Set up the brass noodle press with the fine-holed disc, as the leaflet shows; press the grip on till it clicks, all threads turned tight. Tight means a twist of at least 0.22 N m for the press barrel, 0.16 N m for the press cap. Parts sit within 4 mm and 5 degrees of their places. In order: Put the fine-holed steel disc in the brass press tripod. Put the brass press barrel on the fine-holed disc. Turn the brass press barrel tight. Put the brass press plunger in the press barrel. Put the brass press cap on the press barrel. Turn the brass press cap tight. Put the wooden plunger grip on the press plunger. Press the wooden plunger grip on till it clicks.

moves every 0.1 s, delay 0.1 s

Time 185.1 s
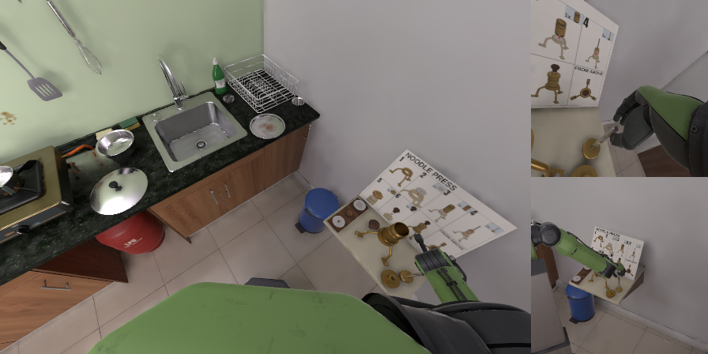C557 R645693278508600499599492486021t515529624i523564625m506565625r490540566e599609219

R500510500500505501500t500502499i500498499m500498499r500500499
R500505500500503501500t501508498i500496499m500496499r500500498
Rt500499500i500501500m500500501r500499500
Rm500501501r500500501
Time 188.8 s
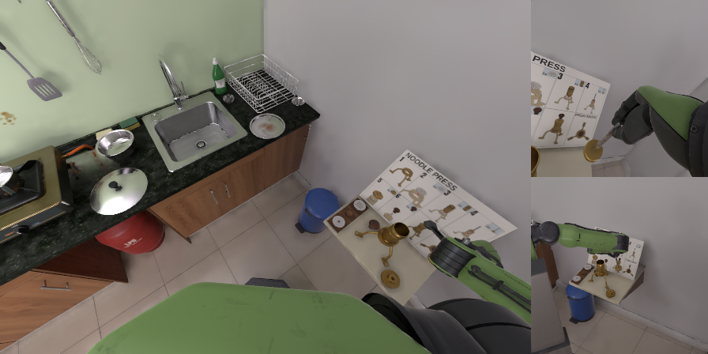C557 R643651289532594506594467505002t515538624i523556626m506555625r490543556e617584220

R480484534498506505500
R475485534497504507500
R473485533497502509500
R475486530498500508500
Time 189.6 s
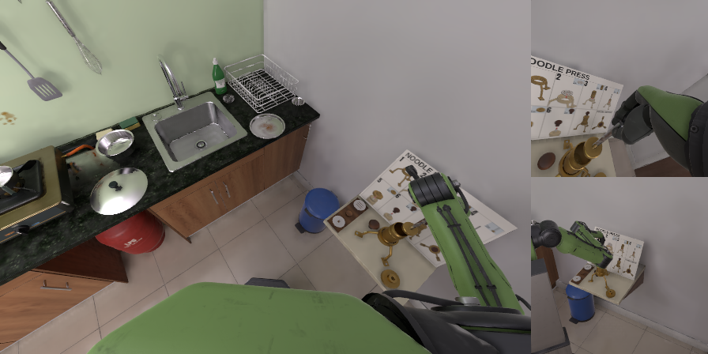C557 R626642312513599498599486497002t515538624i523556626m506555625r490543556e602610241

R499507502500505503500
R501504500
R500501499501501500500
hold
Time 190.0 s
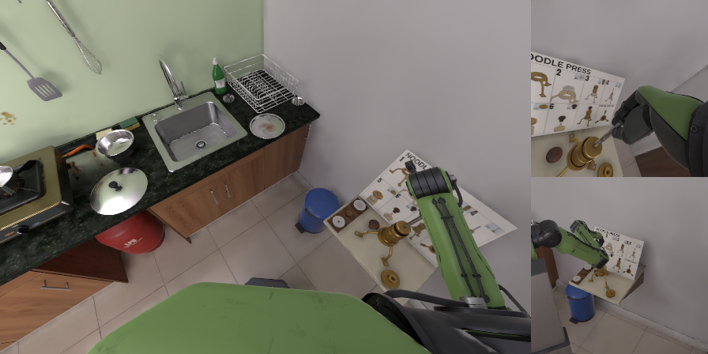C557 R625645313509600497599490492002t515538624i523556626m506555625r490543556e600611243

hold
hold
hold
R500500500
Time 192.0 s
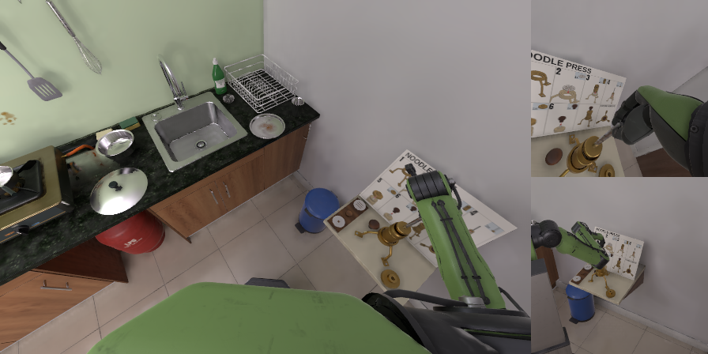C557 R627648313510600498599490492002t515538624i523555625m506555625r490543556e600611242

hold
R499498500
hold
hold
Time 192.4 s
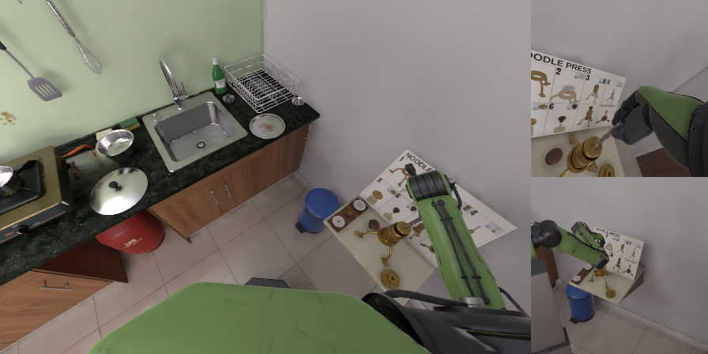C557 R627647313510600498599490492002t515538624i523555625m506555625r490543556e600611242

hold
R499499500
R498499499
hold
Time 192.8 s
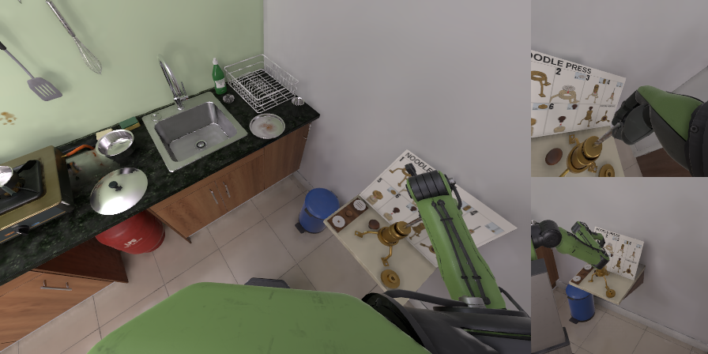C557 R627647313510600498599490492002t515538624i523555625m506555625r490543556e600611242

hold
R498499500
hold
hold
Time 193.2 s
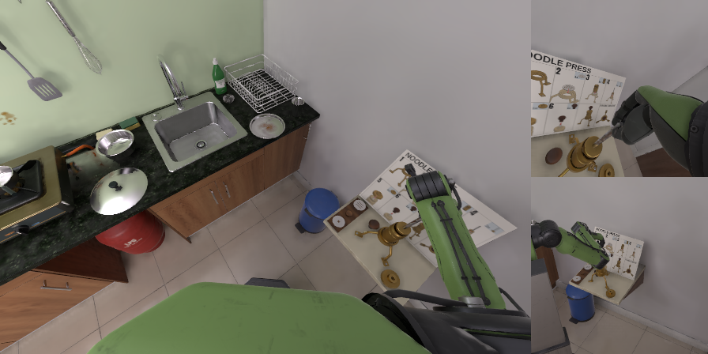C557 R626647313510600498599490492002t515538624i523555625m506555625r490543556e600611242

hold
hold
R499499499500499500500
hold
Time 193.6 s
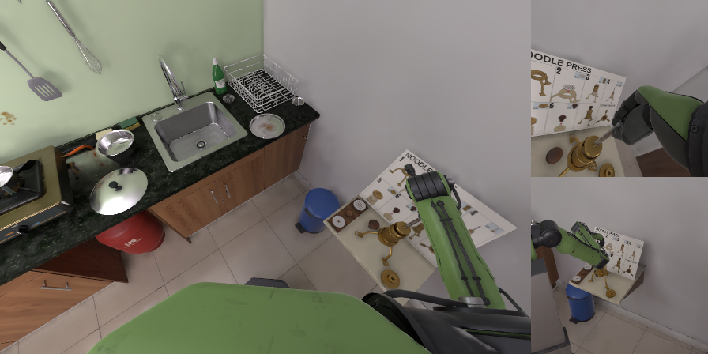C557 R626648313510600498599490492002t515538624i523555625m506555625r490543556e600611242

R499500499
R499501500
R499502500500499500500
R499502500500498500500
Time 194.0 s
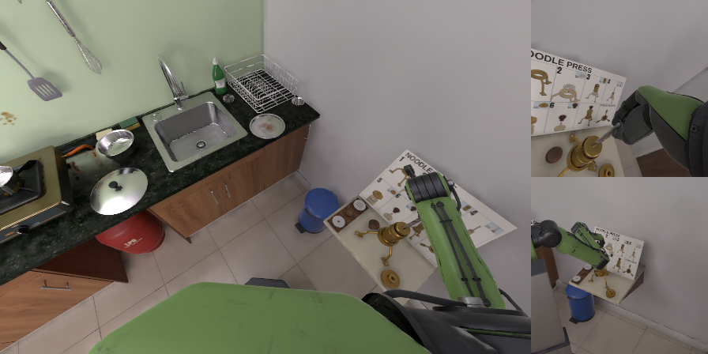C557 R626648313510600498599490493002t515538624i523555625m506555625r490543556e600612241

hold
R500500500500499500500
hold
hold
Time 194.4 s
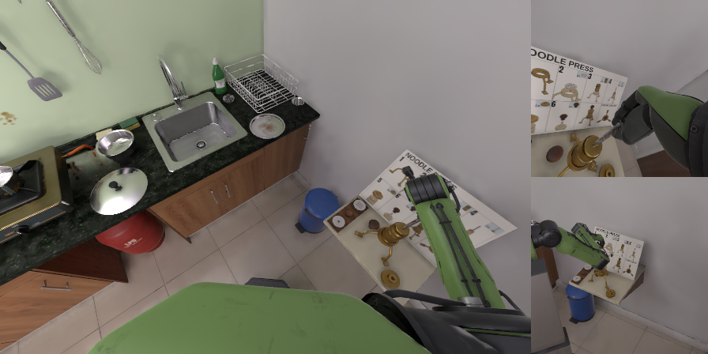C557 R626649313510600498599490495002t515538624i523555625m506555625r490543556e600611241

hold
R499509499500497501500
R499519499501493501500
R499525499501491502500
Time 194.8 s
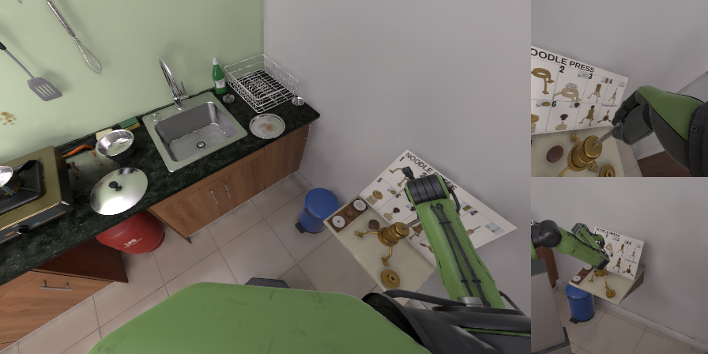C557 R626652313509600498600491498002t515538624i523555625m506555625r490543556e599612239

R499526500501489502500
R499525500501487501500
R499522500501486501500
R499519500500486500500
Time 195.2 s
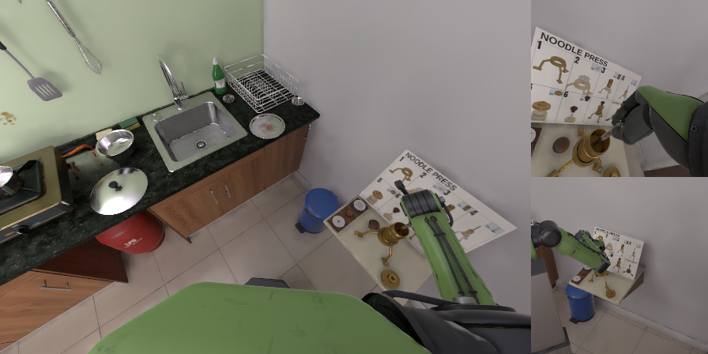C557 R626663313507600501599493515002t515538624i523555625m506555625r490543556e598613233

R499516500500488500500
R499513499501490500500
R499511499501492500500
R499509500500494500500
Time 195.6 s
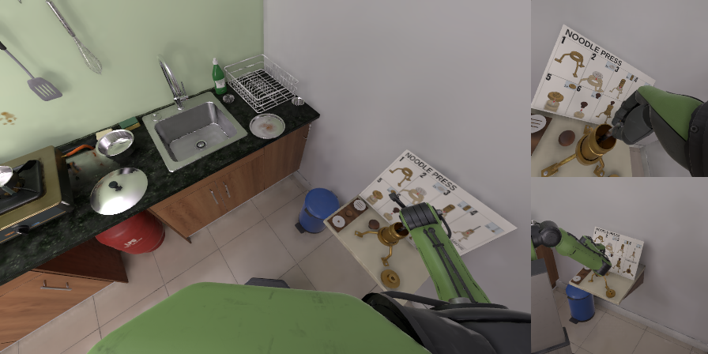C557 R626669313507600502595493531002t515538624i523555625m506555625r490543556e598612229

R499508500500496500500t501510497i499493497m500495498
Rt500503499i500498499m500498499
R498501500500499500500t500499500i500501500m500501500
Rt500498500i499502500m500502500
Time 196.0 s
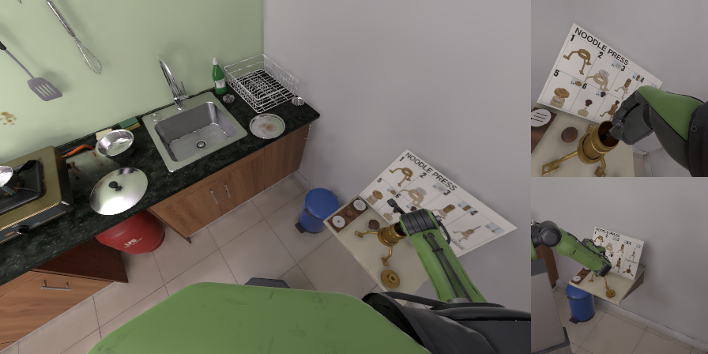C557 R626672313506600502593493536003t515537624i524555625m506555625r490543556e598613228

Rt500497500i500503500m500504500
Rt500496500i500504500m500505500
Rt500493500i500508500m500510500r500498504
Rt500495500m500507500r500497506
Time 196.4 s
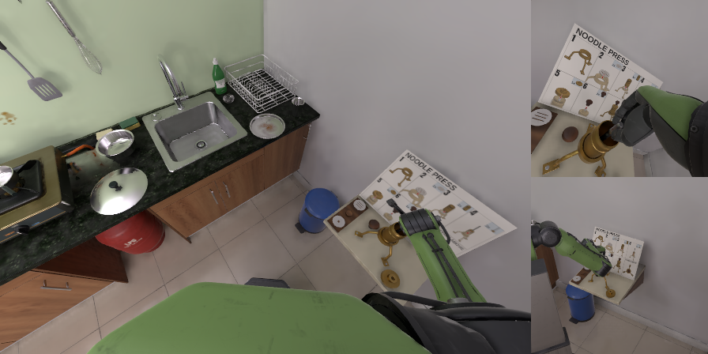C557 R626672313506600502593493536012t515533624i524560625m506560625r490543556e598613229

Ri500504500r500498508
hold
Rr500500504
hold
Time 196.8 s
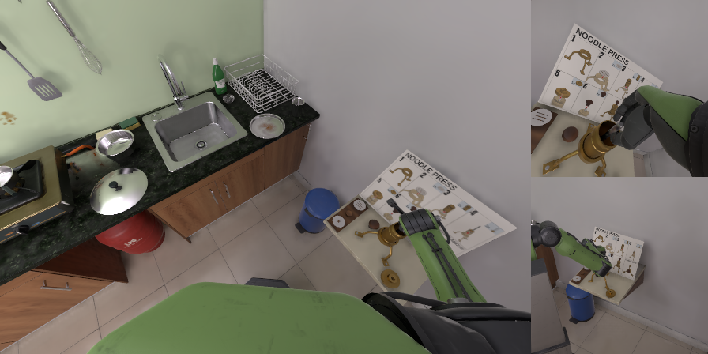C557 R626672313506600502593493536022t515529624i524565625m506565625r490540564e598613229

hold
R500489500500504499500
R500480498500507498500t500495500i500505500m500504500
R500481491500504497500t500487500i500513500m500512500
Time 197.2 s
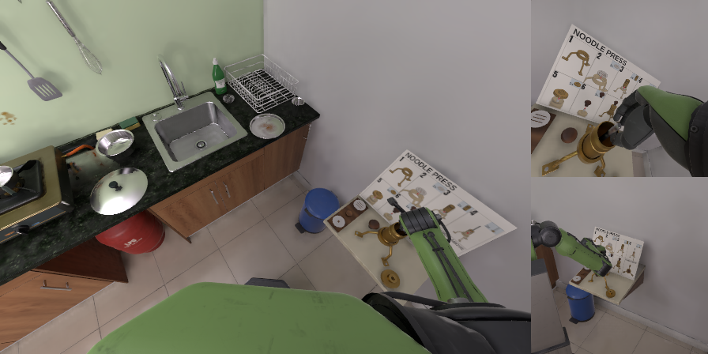C557 R626668312508600502595492531023t515528624i524566625m506566625r490540566e599612229

R500491481499498497500
R501507467498489497500m500508500
R502522457497481499500i500502500
R502531450496476502500
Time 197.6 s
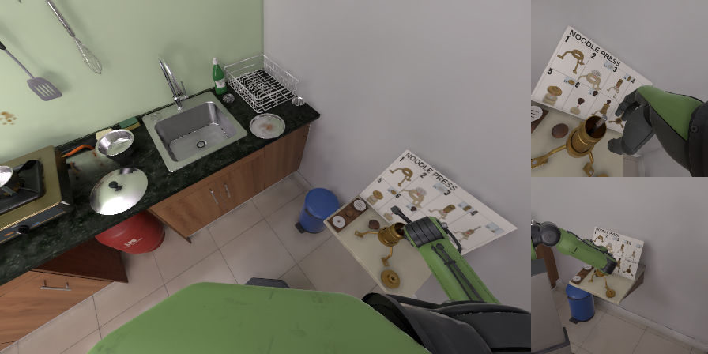C557 R627670300511599501589489544047t515516624i524578625m506578625r490540566e606602217

R502533449495476505500
R502538453497480508500
R502544459499484510500
R501551469502490508500
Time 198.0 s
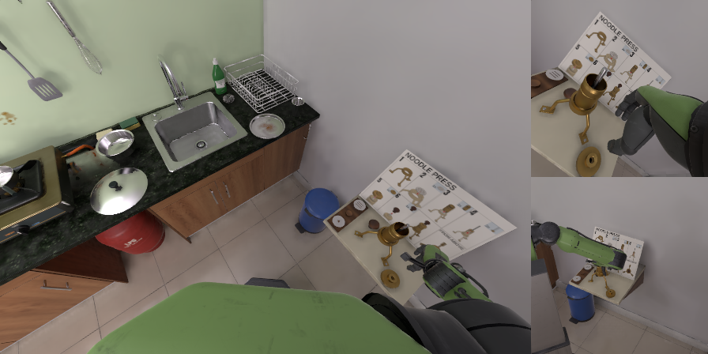C557 R628686281501600499573500569047t515516624i524578625m506578625r490540566e609590207

R500554480503494505500
R499551491502496501500
R499543499500496498500
R499532503499496498500
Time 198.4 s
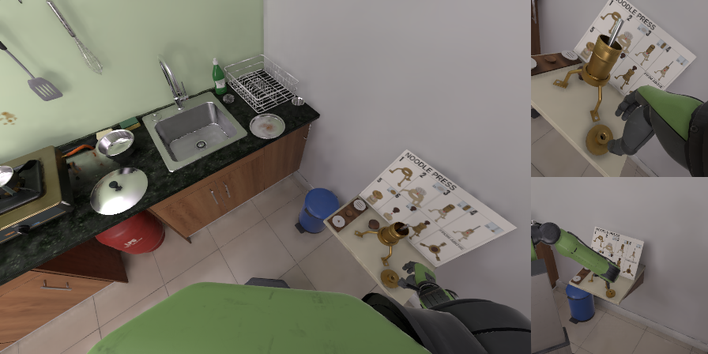C557 R628707275498600501567501574047t515516624i524578625m506578625r490540566e596607207

R500521502
R500510501500499499500
R500503500
R500500500
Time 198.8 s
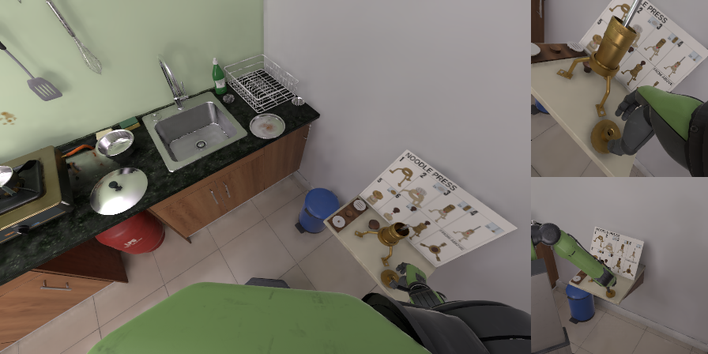C557 R627713276500600500565500576047t515516624i524578625m506578625r490540566e592612210

hold
hold
hold
R501500500
hold
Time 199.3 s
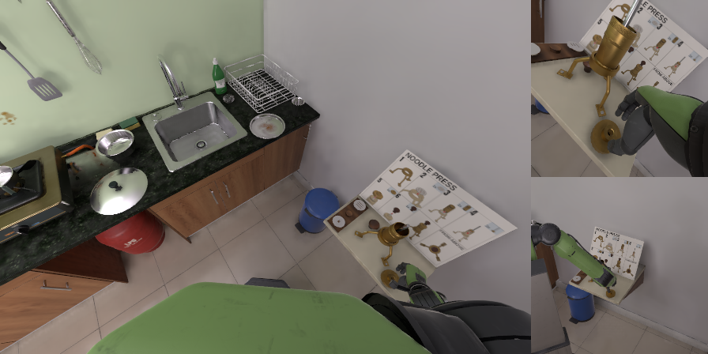C557 R627713276500600500565500576047t515516624i524578625m506578625r490540566e592612210

hold
hold
R500507500t500503500i500499500m500499500
R500514500t501510499i500496500m500496499r500500499
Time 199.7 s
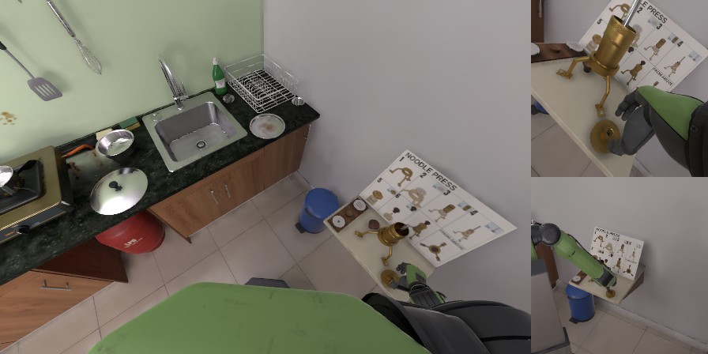C557 R628714276500600500565500576047t515516624i524578625m506578625r490540566e591612211

R499517500500501500500t500503500i500499500m500499500r500500501
R500516501t501509499i500495500m500495499r500500499
R500513501t500498500i500499500m500499500r500500501
R500510500t500505500i500497500m500497500r500500499
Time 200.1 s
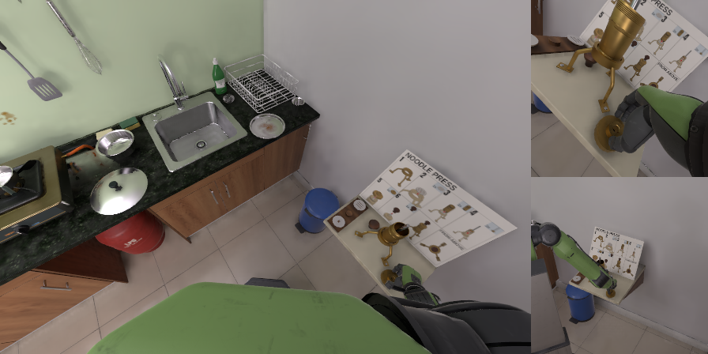C557 R628720276500600501566500575035t516524624i524573625m506573625r490540565e588617215

R500505500t499496501i500501500m500500501r500500501
hold
Ri500501500m500501500
R500500500499501500500t500503500i500496500m500496500
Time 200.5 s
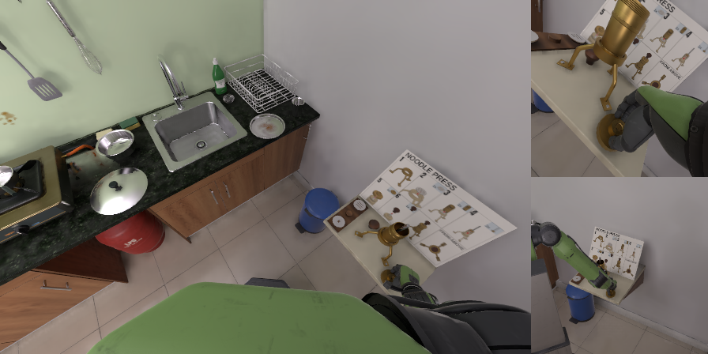C557 R628721276500600501566500575037t515522624i524574625m506573625r490540566e587618217

Rt500505500i500490500m500495500
R500500500500500500500i500495500m500495500
Rt500505500i500495500m500495500
Rt501503499m500498499
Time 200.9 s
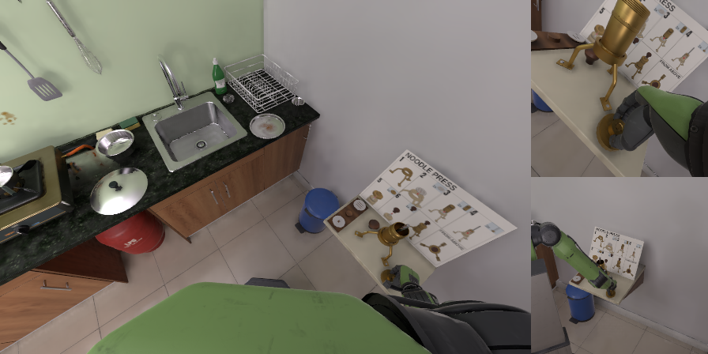C557 R628721276500600500566500575027t515525625i524567626m506568626r490540566e587618217

Rt501511497i499494498m500496498r500500498
Rt502519494i499491497m500492496r500500497
Rt502521494i498490497m500492497
Rm500491497r500500497
Ri498490497r500500497
hold
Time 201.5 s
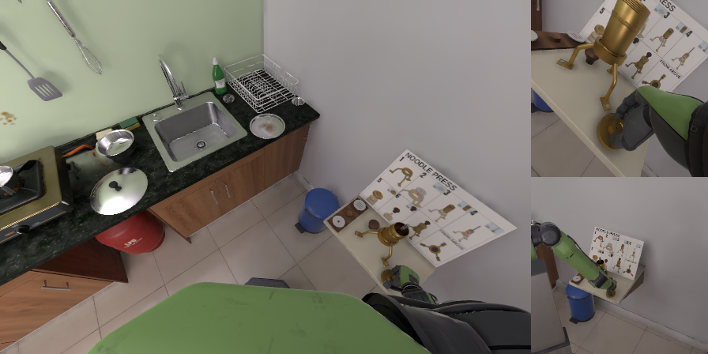C557 R628722276500600500566500575024t515528624i524566625m506567624r490540562e587618217

Rr500500497
hold
R500498500r500501497
R501487500502503502500
